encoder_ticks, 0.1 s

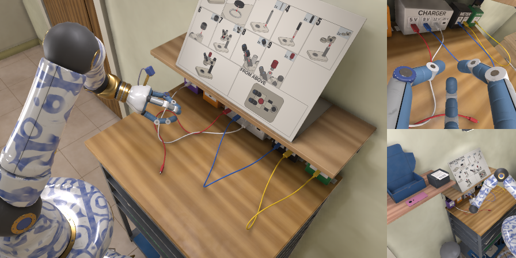R joints -22 40 37 116 87 -88 61, 502 196 989, 77 -51 -39, -57 -82 -3, 22, tips 0 -19 147, 16 9 147, -16 10 147. Torso joints 534. Camera 259 -422 1655, 30 60 -75, 90 -44 0
1793,2508,2466,3373,3034,1047,2745,22,0,-19,147,16,9,147,-16,10,147,534

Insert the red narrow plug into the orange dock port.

1767,2525,2466,3338,3119,984,2805,22,0,-19,147,17,9,147,-16,9,146,534
